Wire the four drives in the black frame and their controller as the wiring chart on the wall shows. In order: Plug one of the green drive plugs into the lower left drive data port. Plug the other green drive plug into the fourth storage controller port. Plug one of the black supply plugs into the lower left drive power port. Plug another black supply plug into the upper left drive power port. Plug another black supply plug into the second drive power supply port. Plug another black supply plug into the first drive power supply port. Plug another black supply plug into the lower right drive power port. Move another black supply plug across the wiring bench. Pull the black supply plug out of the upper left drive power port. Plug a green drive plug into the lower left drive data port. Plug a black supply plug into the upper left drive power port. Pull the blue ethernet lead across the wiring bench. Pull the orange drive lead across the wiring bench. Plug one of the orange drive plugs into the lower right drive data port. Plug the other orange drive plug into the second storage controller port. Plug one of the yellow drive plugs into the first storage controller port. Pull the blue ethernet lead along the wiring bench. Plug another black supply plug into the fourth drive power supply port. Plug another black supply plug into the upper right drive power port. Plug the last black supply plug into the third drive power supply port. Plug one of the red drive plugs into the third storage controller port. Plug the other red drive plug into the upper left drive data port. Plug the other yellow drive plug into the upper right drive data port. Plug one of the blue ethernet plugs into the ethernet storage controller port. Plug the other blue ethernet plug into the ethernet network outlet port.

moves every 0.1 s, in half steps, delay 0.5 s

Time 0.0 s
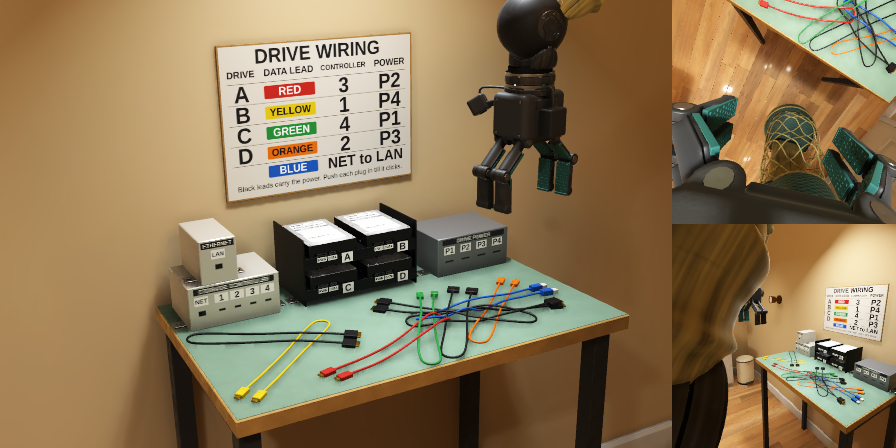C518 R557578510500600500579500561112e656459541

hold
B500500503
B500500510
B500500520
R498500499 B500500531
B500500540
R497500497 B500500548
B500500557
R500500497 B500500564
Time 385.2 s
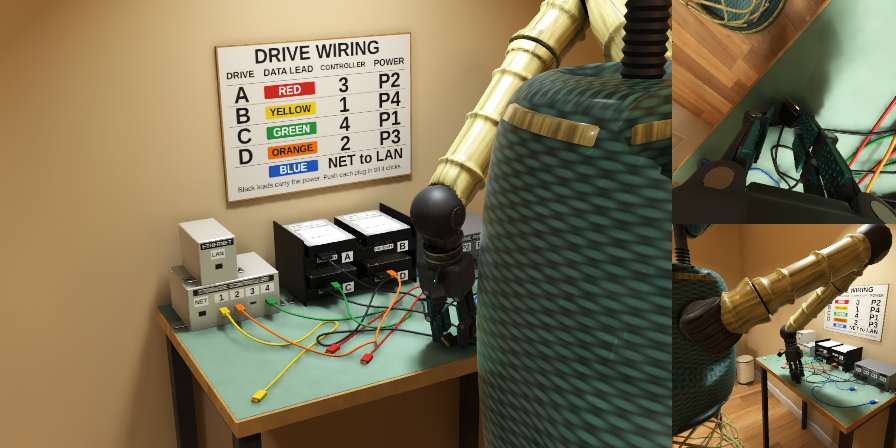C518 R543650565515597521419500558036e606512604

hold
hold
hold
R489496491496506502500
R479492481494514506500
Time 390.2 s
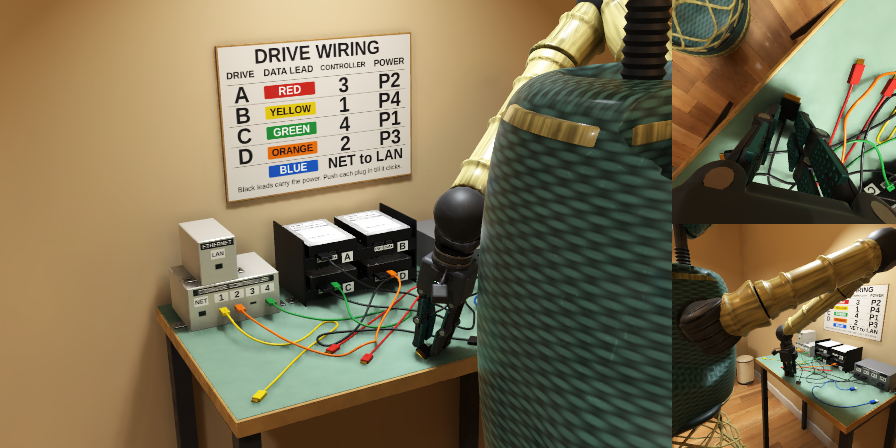C518 R533650557483597517420476555021e615519608

hold
R500502500501500498510
hold
R500500500
R501496498
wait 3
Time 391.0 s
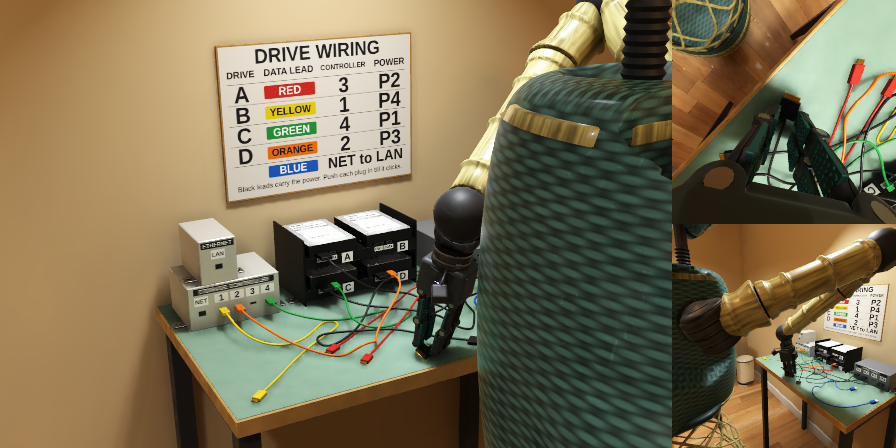C518 R533650557483597518420476555026e614519608

hold
R500504500
R500506500500498500490
hold
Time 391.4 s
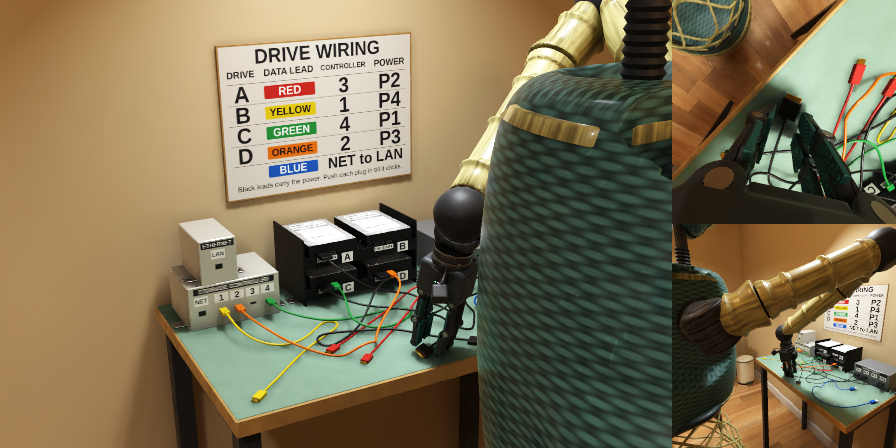C518 R533649557484597518420476555031e614519607

hold
hold
R498500499
hold
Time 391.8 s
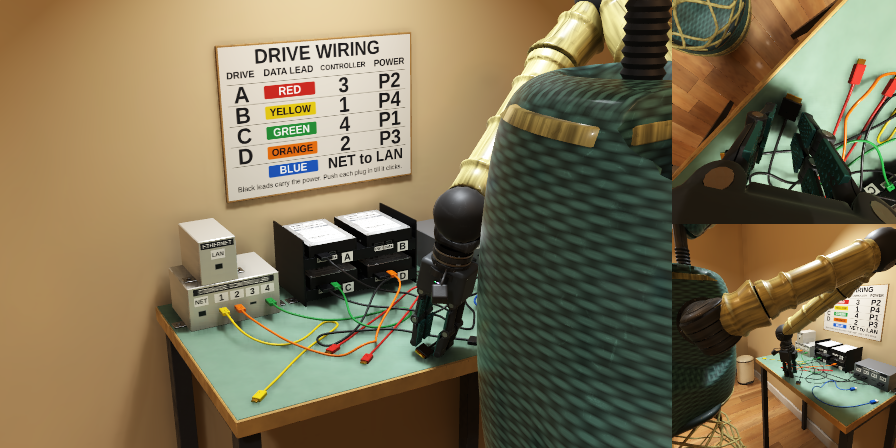C518 R533650557484597518420476555031e614519607

hold
R500502500
hold
hold
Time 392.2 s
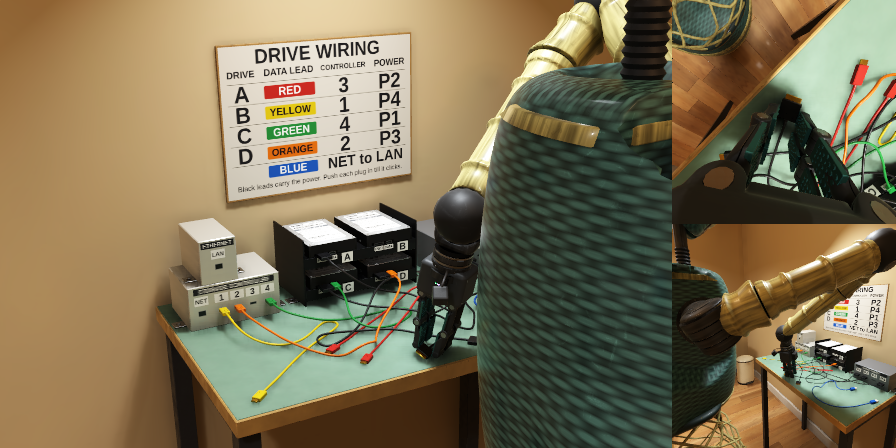C518 R533650557484597518420476555024e614519608

hold
hold
hold
R496504502493500488500
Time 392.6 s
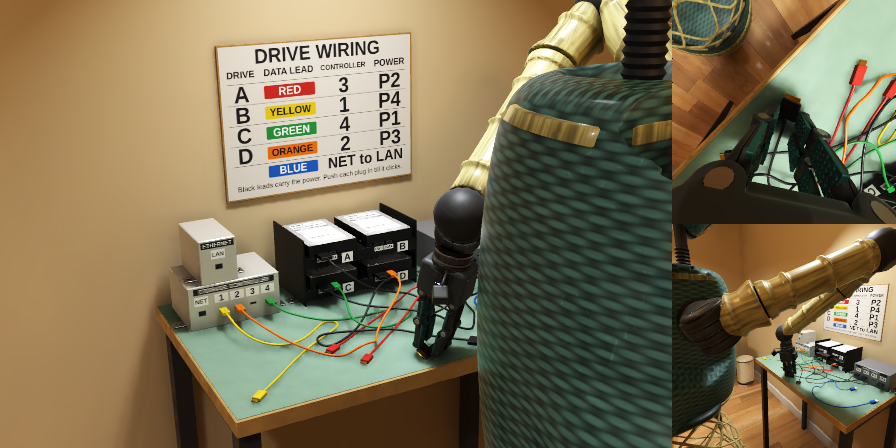C518 R533650557484597517420477555023e614519607

R495506504486502477500
R492508505484502473500
R492508505485500476500
R493508503490500486500
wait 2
R501500498509502508508e504500501
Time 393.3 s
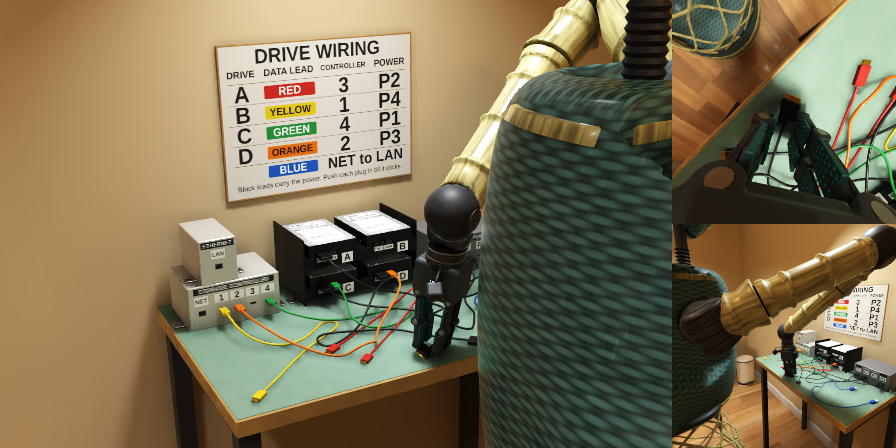C518 R533650558492599512418486556023e611516606

R504496498515502517500
R507496497518500524500
R506496494517500525500
R503496495511500517500
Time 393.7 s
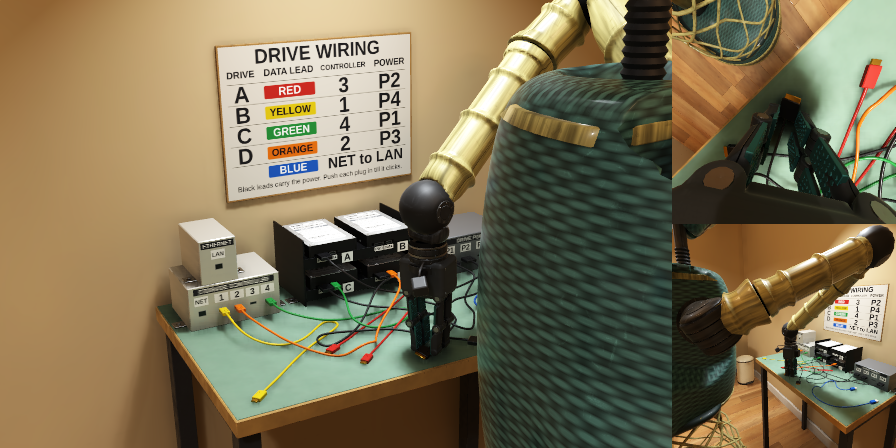C518 R532650558503600503417501556023e607515605

hold
hold
hold
hold
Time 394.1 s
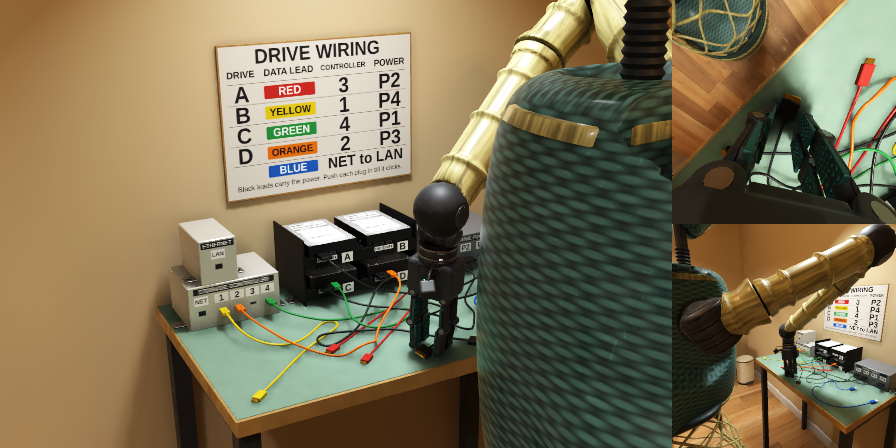C518 R532650558493599512418487556031e609514605

R500504500
R500506500
R500508500
R500508500
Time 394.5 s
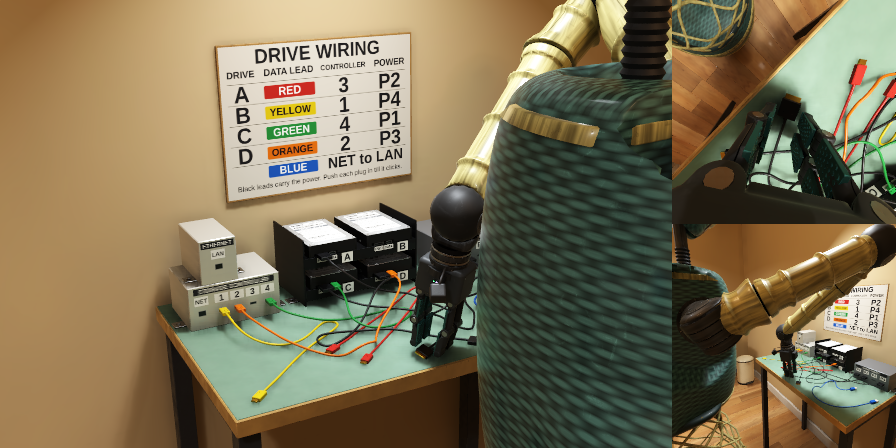C518 R533649557485597517420478555031e612515606

R500500500
hold
hold
hold
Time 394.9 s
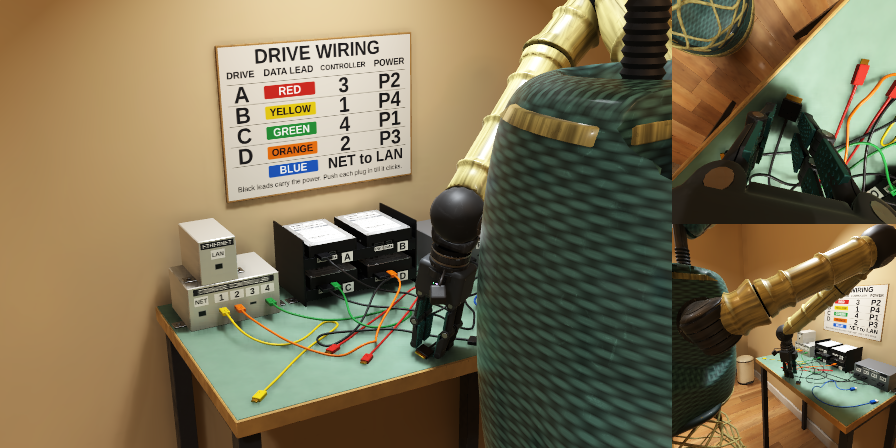C518 R533650557486598517420479555031e611516606

hold
hold
R499498497502500504497
R499498497505500508491
hold
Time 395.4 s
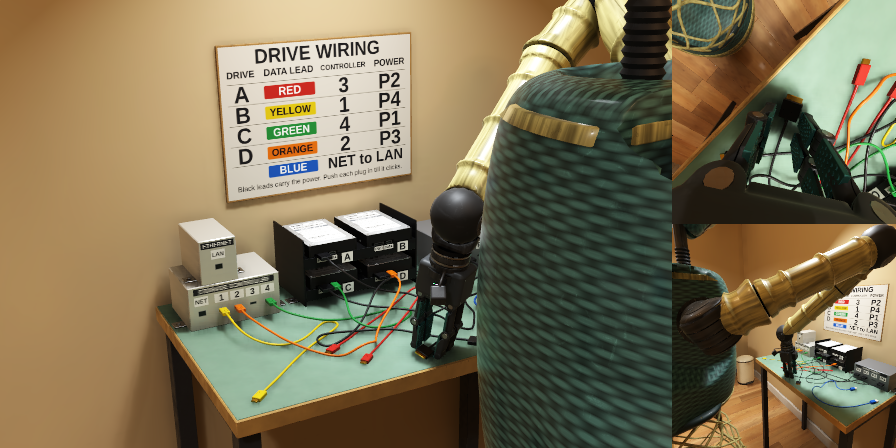C518 R533650557486598517420479555031e611516606

hold
hold
hold
hold
R500502500500500500497
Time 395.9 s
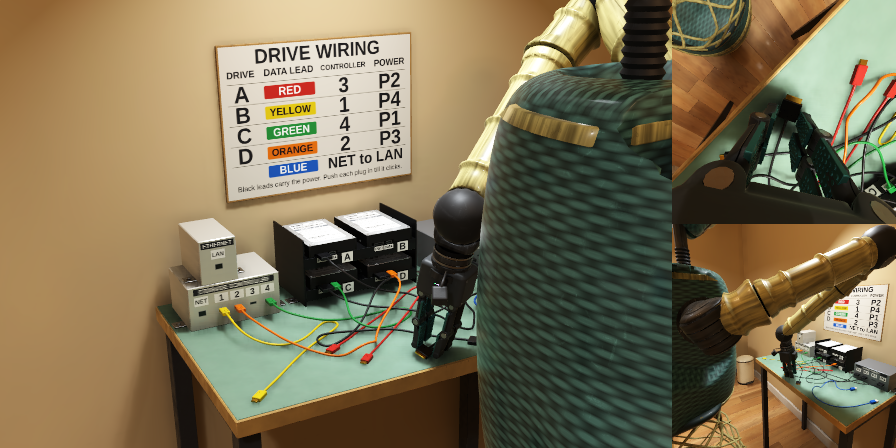C518 R533650557483597518420476555024e612517606

R500502500500500500496
R500502500500500500509
hold
hold
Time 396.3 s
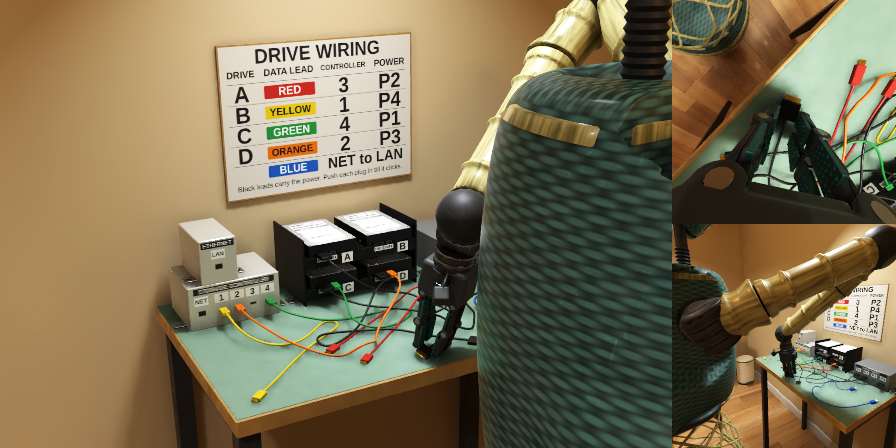C518 R533650557482597518420475555023e613517607

hold
hold
R498502499499500497509
R498498499499500494500
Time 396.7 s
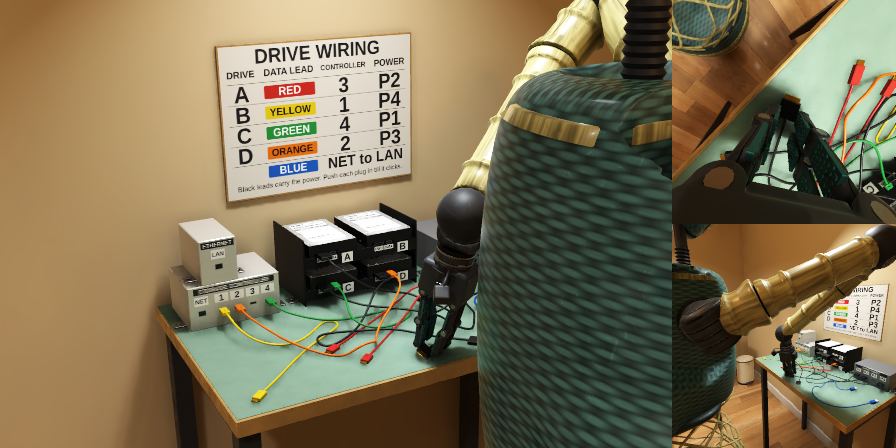C518 R533650557482597518420475555022e613517607

R500496500499500494500
R501498498498498496500
hold
hold
hold
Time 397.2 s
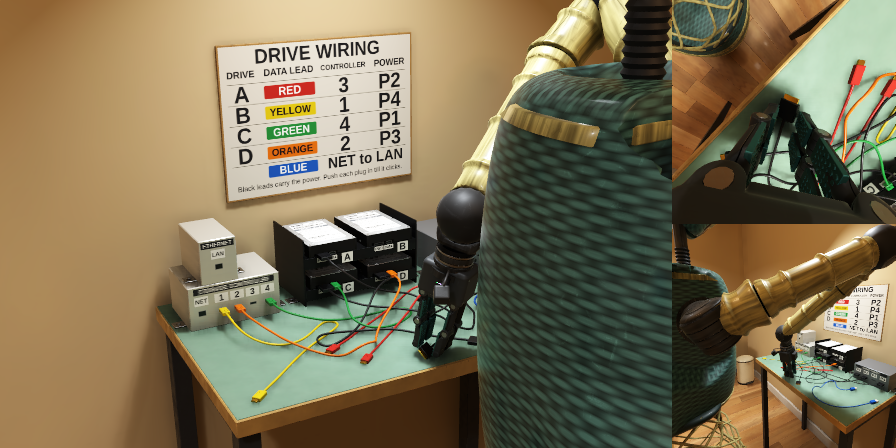C518 R533650557482597518420475555030e613517606

hold
hold
R500502500
R500506500501502498500
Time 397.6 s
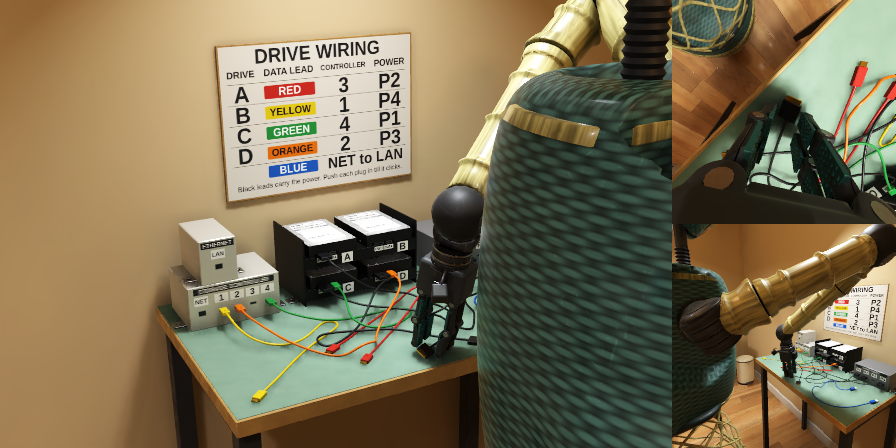C518 R533650557485598516419478555031e612515606

R500508500
R500508500
R500500500
hold
hold
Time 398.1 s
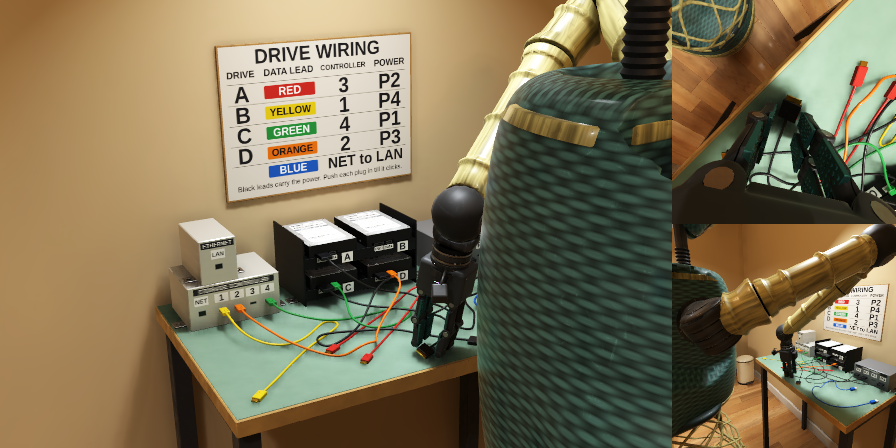C518 R533650557485598516419478555031e612515606

hold
hold
hold
R500500500500500500491
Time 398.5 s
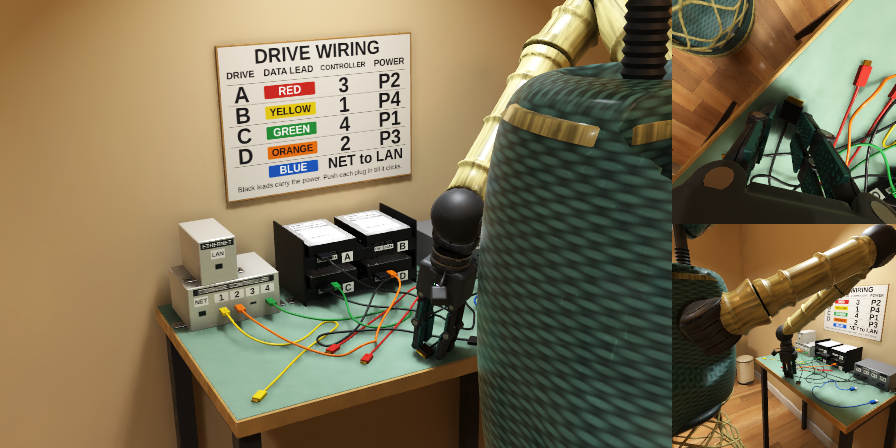C518 R533650557486598517419479555031e611515606

hold
hold
hold
hold
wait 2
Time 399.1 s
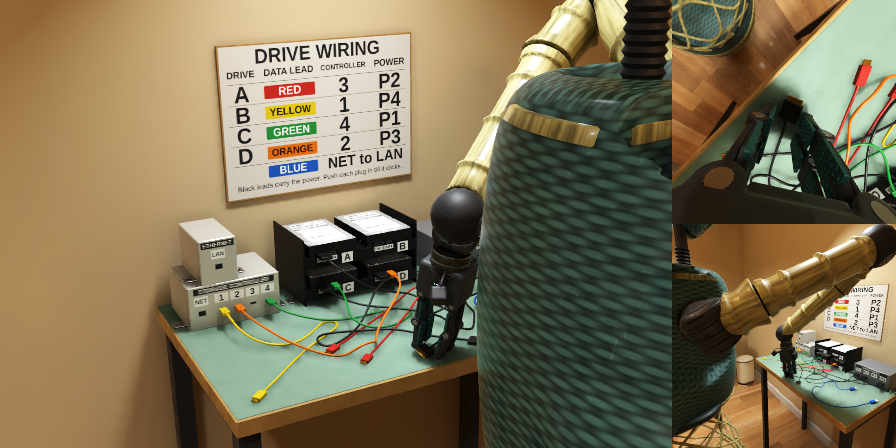C518 R533650557486598517419479555031e611515606

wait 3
R497502501492500490500
R493504503484500480500
R492506505482500476500
R493506503485500479500
R496504502490500486500
R497502501
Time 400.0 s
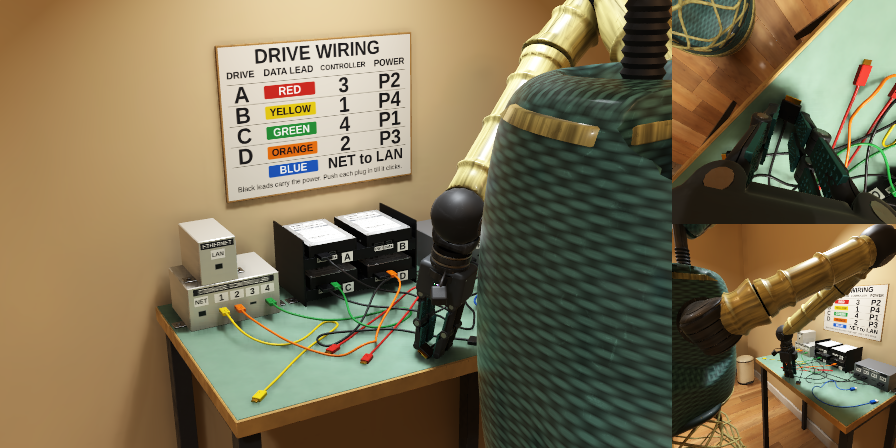C518 R533651557487598516419480555024e611515606

hold
hold
R498502499
R498506499501500498500
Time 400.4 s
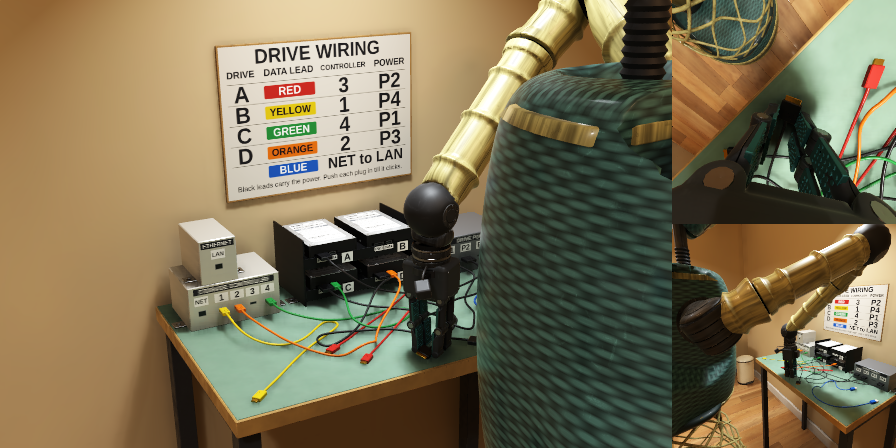C518 R532651558503600504418500557024e605512604

R497506501501500498490
R498500499500500500500
hold
R500500500
hold
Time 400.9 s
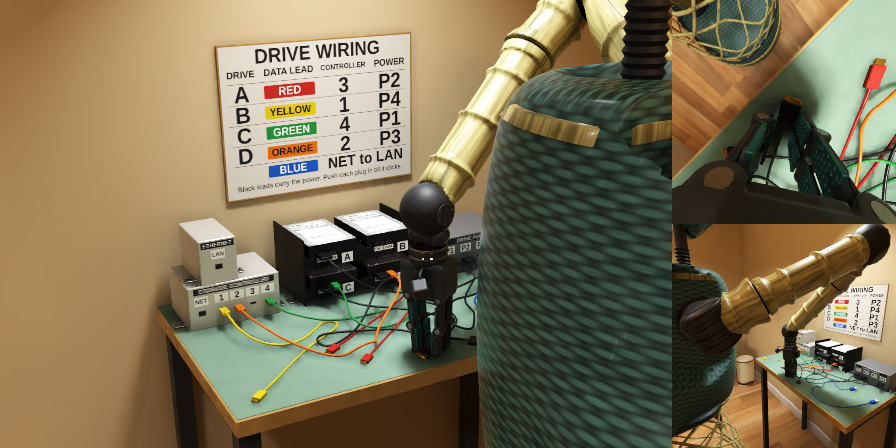C518 R532651558504600503418501557024e604512604

hold
hold
hold
hold
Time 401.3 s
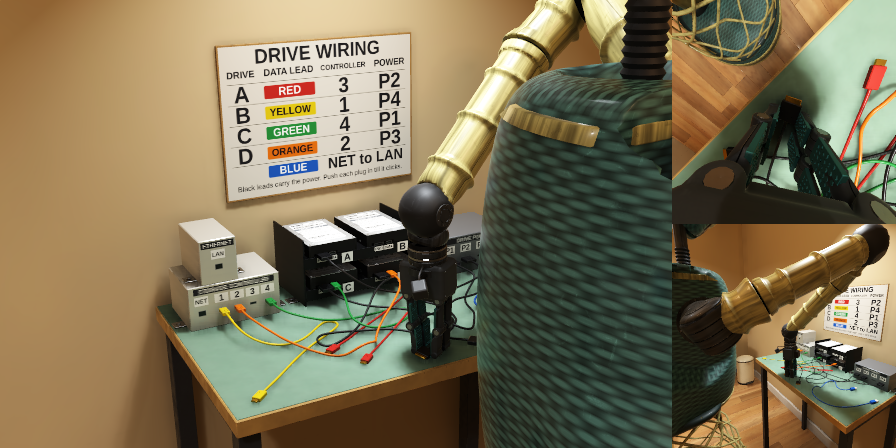C518 R532652558504600503418501557023e604512604

hold
R500476500
R499450502
R499424502500504500500e542456480
R498408506499510497500e553454477
R496402517498520496500e558454473
R494410527497534498500e557462475
R490434544495552497500e544476483
R488458559493568496500e532488492
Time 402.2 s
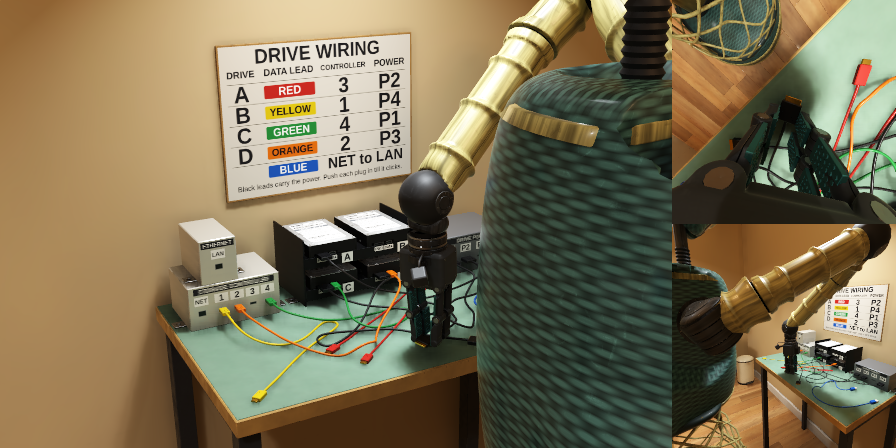C518 R532644558504600504418501557023e606508602

R488478566492576495500e523498498
R488486566492576497500e519502500
R489492564494578498500e519502500
R489494564494578498500e517502499
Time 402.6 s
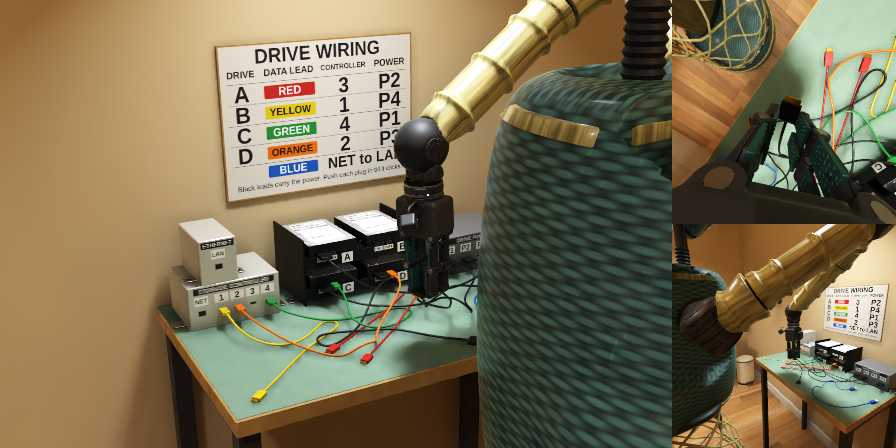C518 R531624563505600501431503572023e619499597

R486498565494576501500e517502499
R488500566493574503500e516502501
R488504566494576506500e514502500
R486508569494576506500e510502499
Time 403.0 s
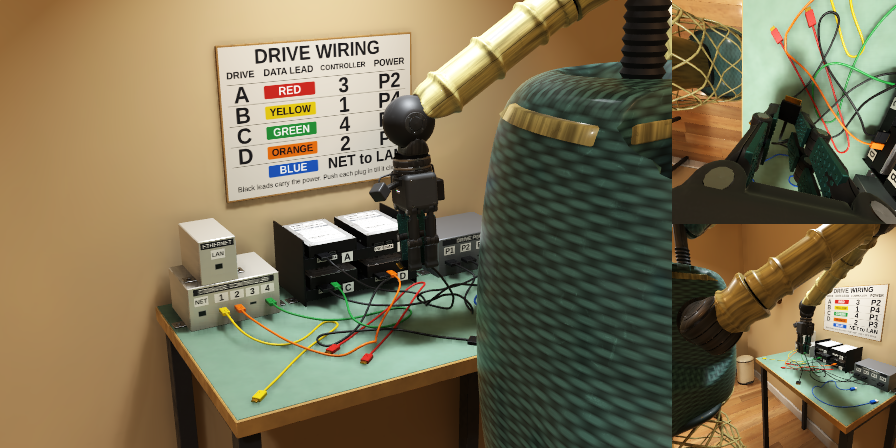C518 R529620577506599491480510598023e625498596

R483512573497576505500e503502499
R482516575497574505500e497500501
R483524566498562506500
R487528553498546506500
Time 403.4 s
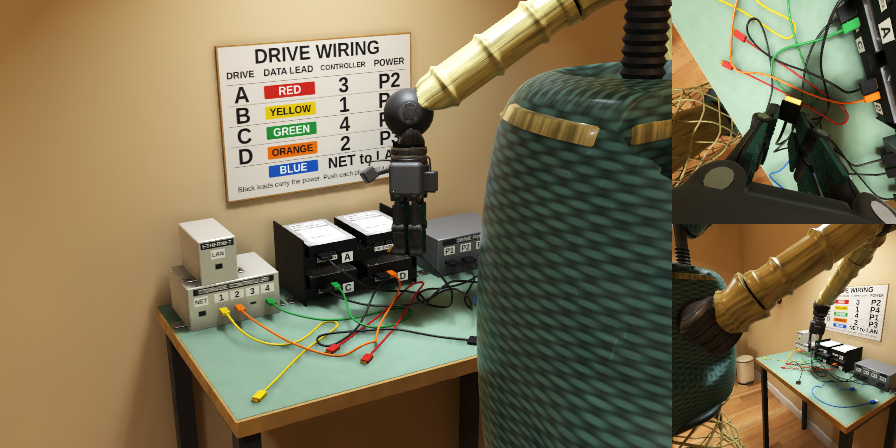C518 R526619591498599484537516592023e629498596

R489524536499528504500
R491518521502514501500
R496508509
R499502502
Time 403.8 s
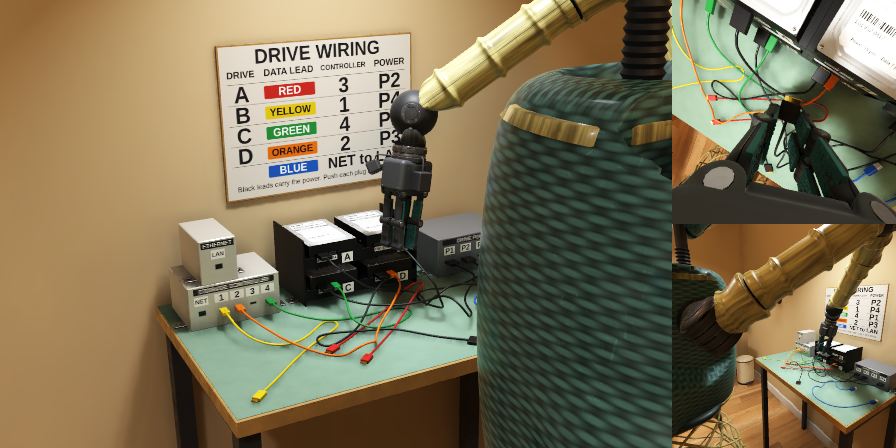C518 R523623607485598485579521557023e630499596

R500500500500500500500
hold
hold
R499498497
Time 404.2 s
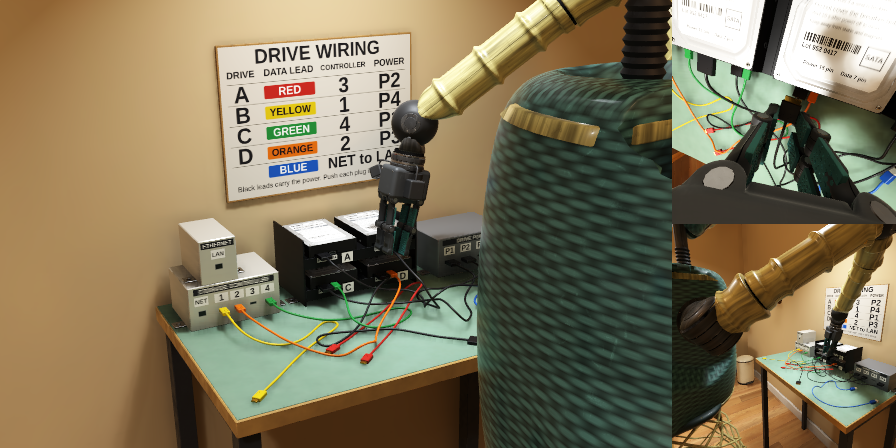C518 R521627614481597488588523542023e626500597

hold
hold
hold
hold
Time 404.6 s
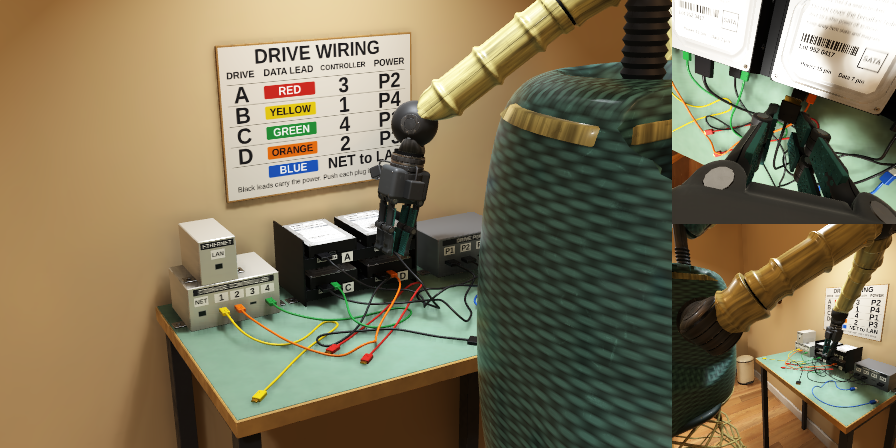C518 R521628614481597488588523541023e626500597

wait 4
R497500508499500502500
R497500515
R497502515
R496504507
R495504504
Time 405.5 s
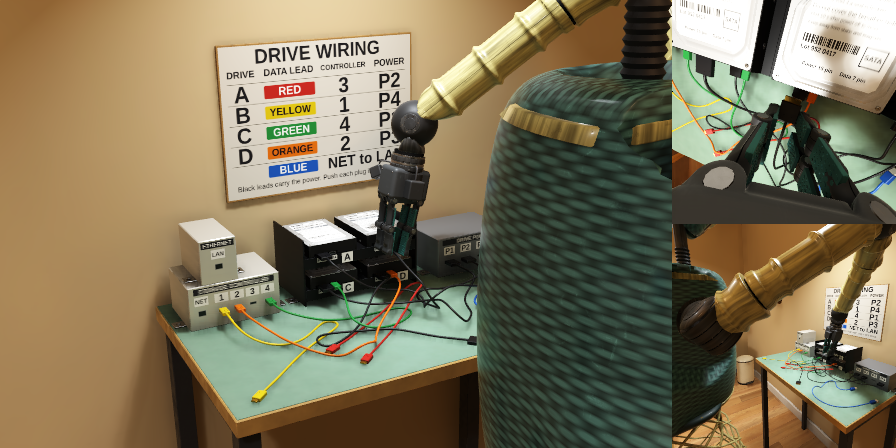C518 R521627614481597488588523542023e626500597

R495502504
R497500505
R498500506
R496498509
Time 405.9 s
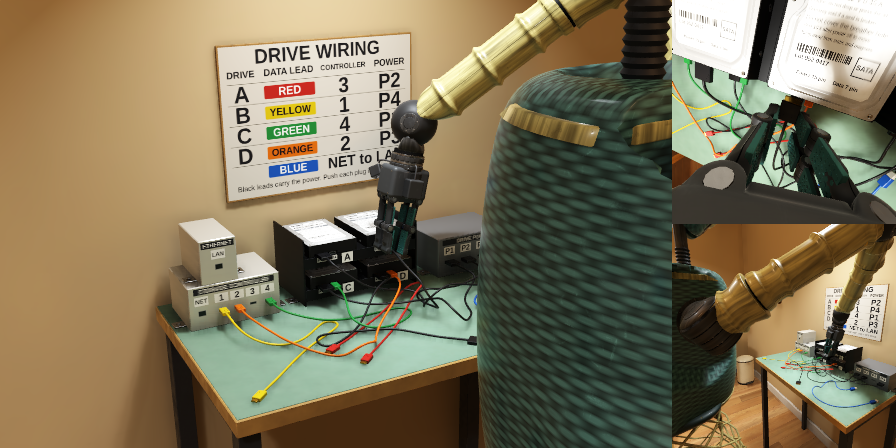C518 R520628617480597488588523541023e626501598

R492498512502502501500
R490498515
R491498518
hold
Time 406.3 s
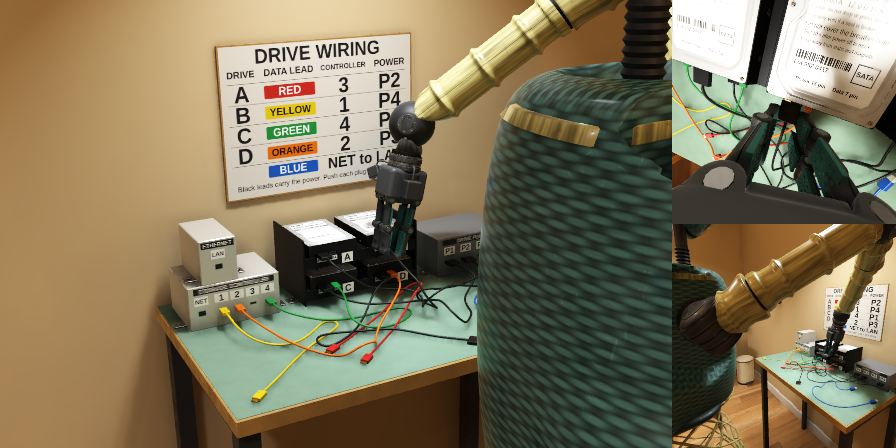C518 R520628617480597488588523542023e625502599

hold
R497498505e504502501
R498498499502500501510
R498498499502500501506
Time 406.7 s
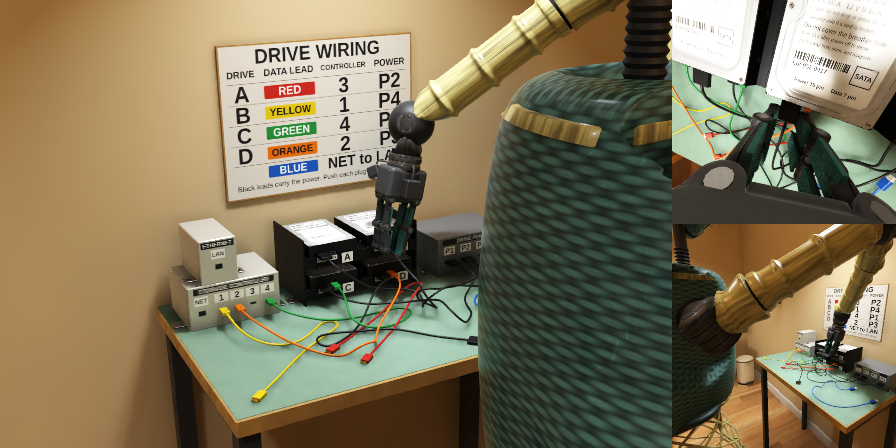C518 R519628618480597487588523541023e625503599

hold
hold
R500498500
R500490500
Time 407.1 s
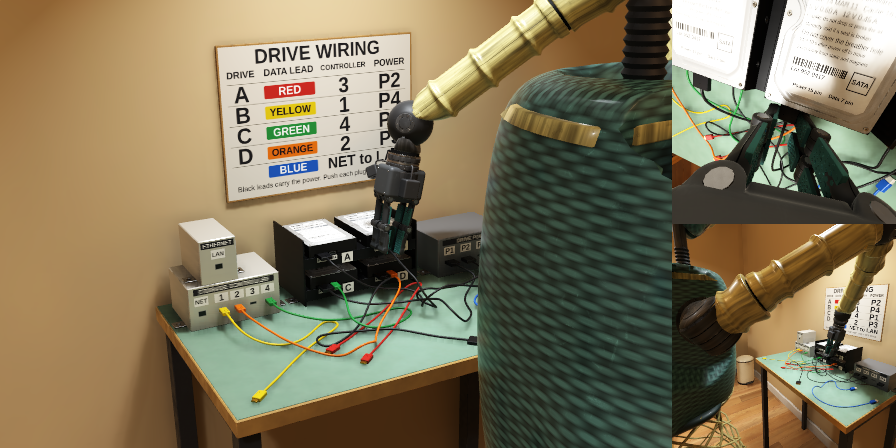C518 R519628619480597487588523541023e625503599

R500480500
R499484497
R499494497
R500500500
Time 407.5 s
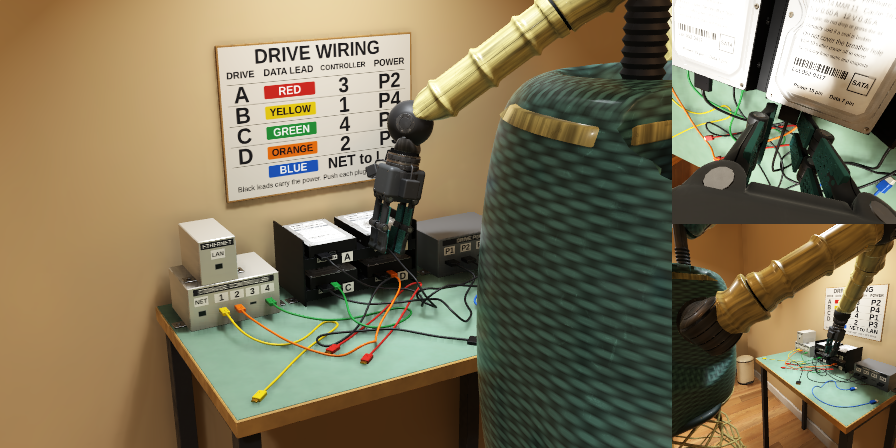C518 R519628619480597488588523541029e625503599

hold
R501496496500498500500
R511484476500486500500
R521474457501472498500
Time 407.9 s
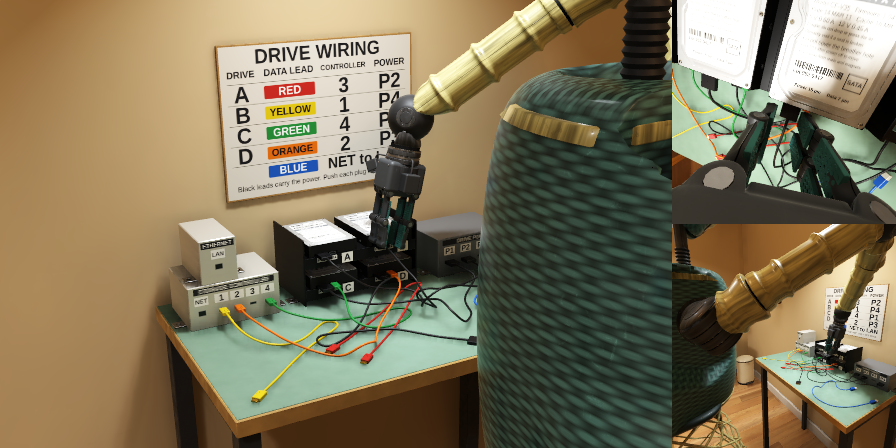C518 R519625619480597488588523541029e626501598

R528476442502446497500e532504499
R529486438503424495503e528518509
R526498445503414495500e517524514
R523500453503412495505e506522513
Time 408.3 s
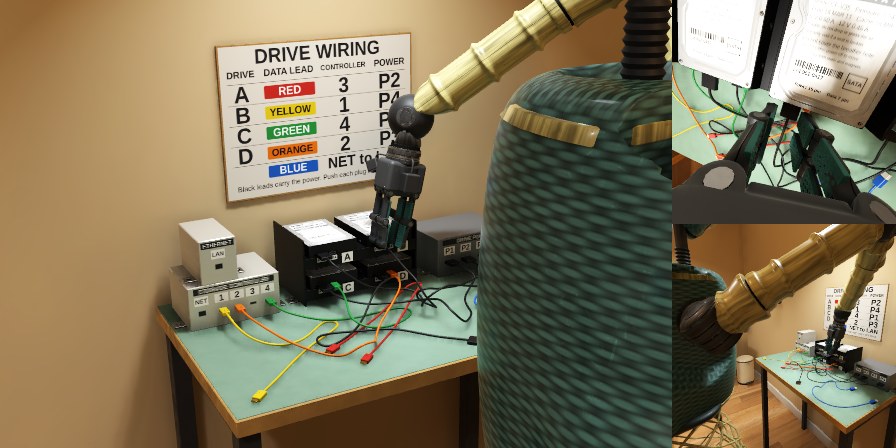C518 R519625618480597488588523542029e626501598

R522502459504412498500e502520511
R519502460504414498500e499516509
R518502462506414499500e496512507
R520502463506414499505e497508505
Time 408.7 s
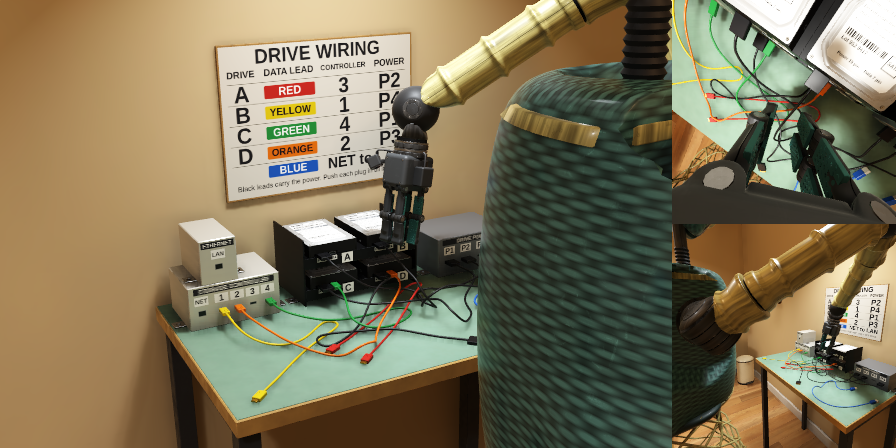C518 R525621607487598483567521572029e633502598

R519502464506414499500e498508506
R519502464504414501500e499508504
R517502466503414502500e505506503
R515500467505416503505e508506503
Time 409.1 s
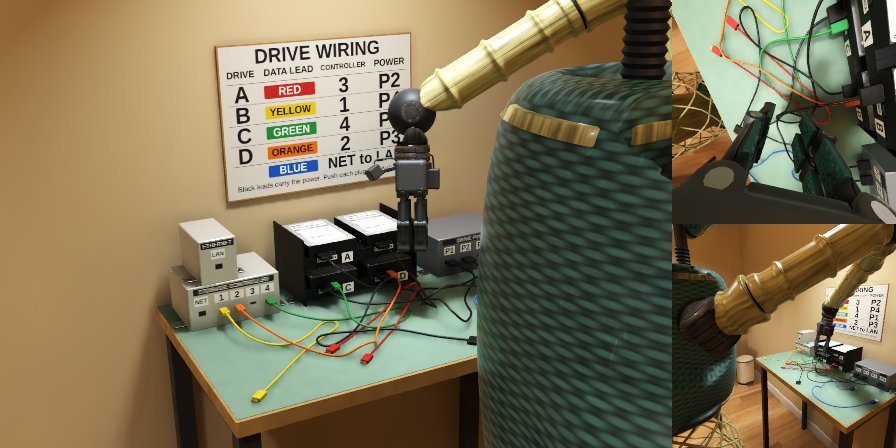C518 R529621598501599483509517598034e634506600

R517502466505414503500e511510502
R517504466502414504500e515514503
R517508466502414504500e519514503
R515510467501416506505e521516504
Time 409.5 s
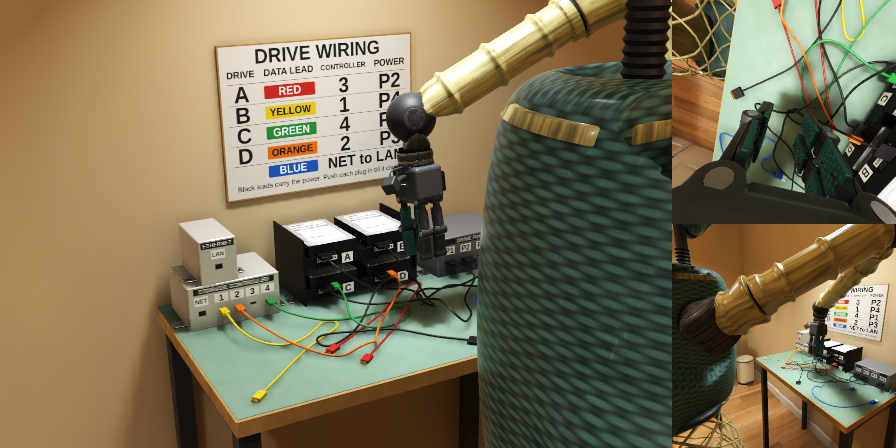C518 R534621590510599491447513584039e634508601

R516514465499414504500e524520506
R517518466499414504500e523524508
R516526468498414506500e525528509
R515532467498414506504e522532510
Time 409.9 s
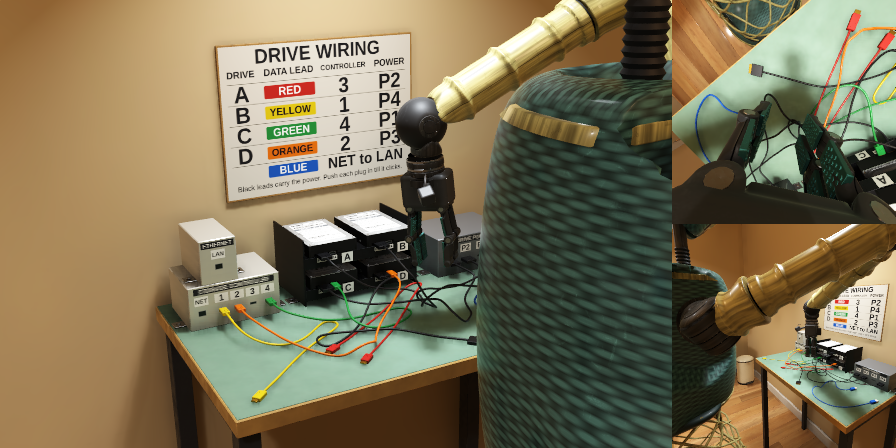C518 R537622583510600501407509535044e637509601

R515546467497414505500e516540513
R514558468497418505500e511544517
R513566473498432503500e500546519
R510566480497450501500e490542520
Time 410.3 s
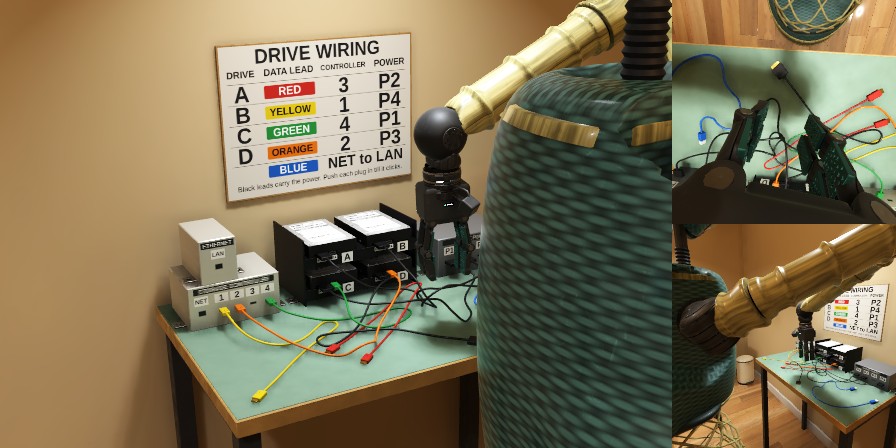C518 R541625576504600506404506471049e641514603

R505554489497470501500
R502536494499486502500
R501518496
R499506497500498500500
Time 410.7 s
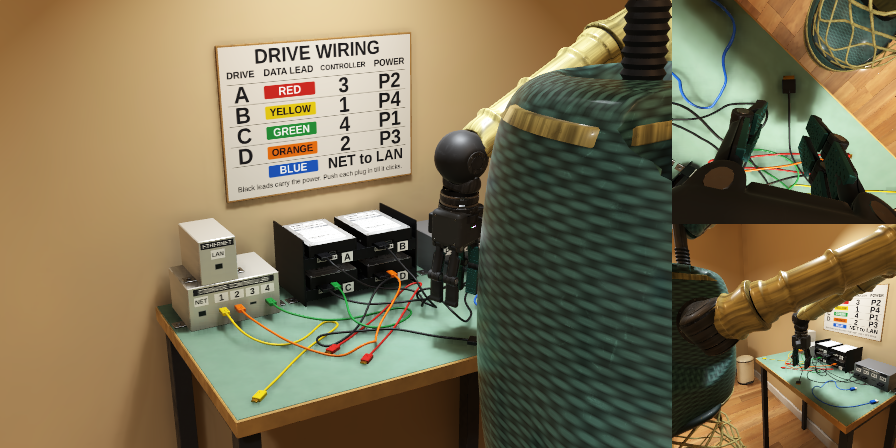C518 R544635569497600504441502419053e645522606

hold
hold
R500498500
hold
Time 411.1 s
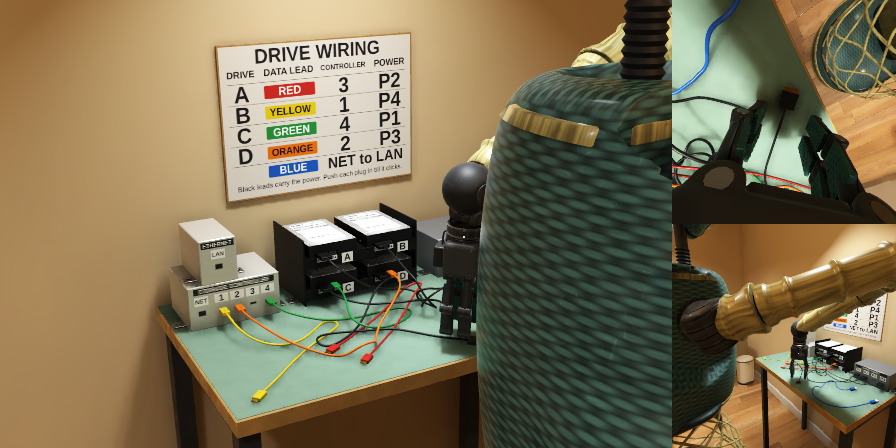C518 R546647566495600502464500407053e642529609

hold
hold
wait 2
R502502501500502500477
R502504504501504503500
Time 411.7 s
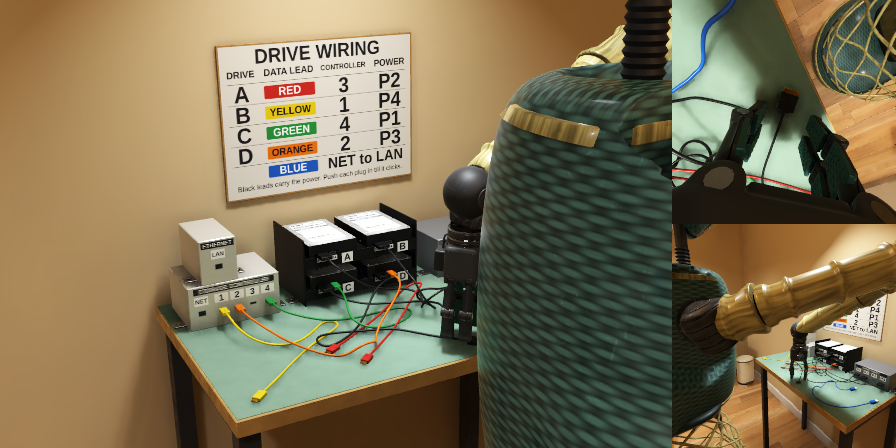C518 R546647566495600502465500406053e642529609

R504506505501506503500
R504508505501504503500
R501510503
R500510500
R500512500
R500512500
R501510498
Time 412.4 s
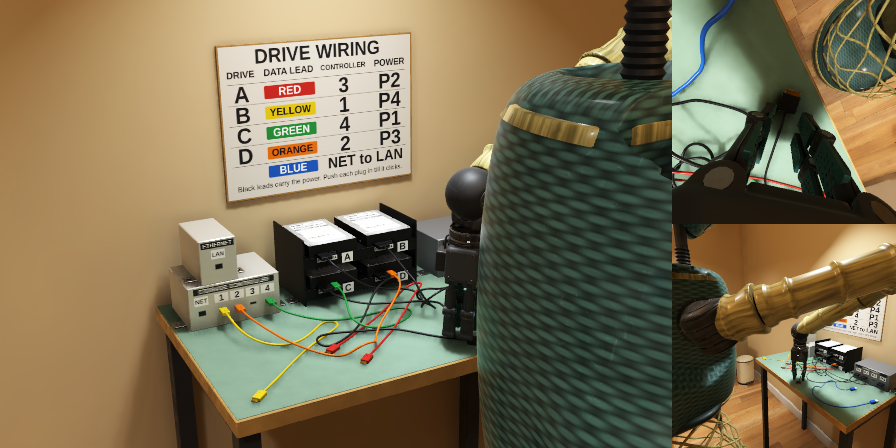C518 R546648566494600502462500407030e643530609

R499506497e498510503
R500500500
R500500500
hold
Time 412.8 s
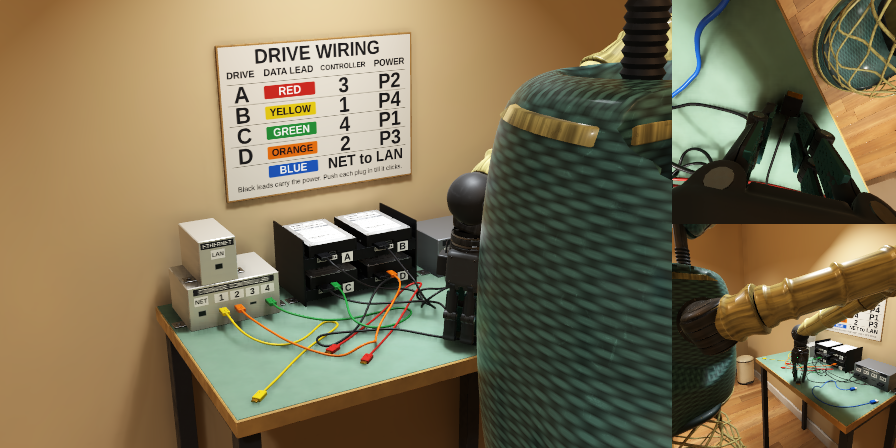C518 R546651567493600502462500408030e643531610

hold
hold
hold
R498500499500500500485
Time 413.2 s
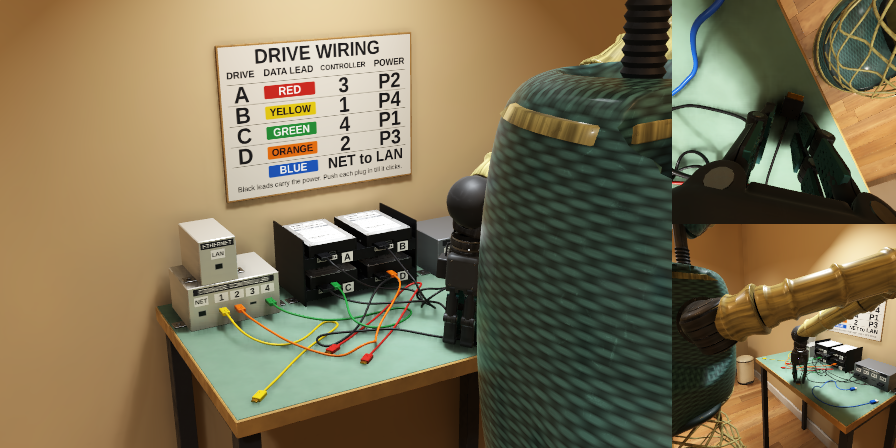C518 R546652567494600503462500408030e643532610

hold
hold
hold
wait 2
R501500498500500500490
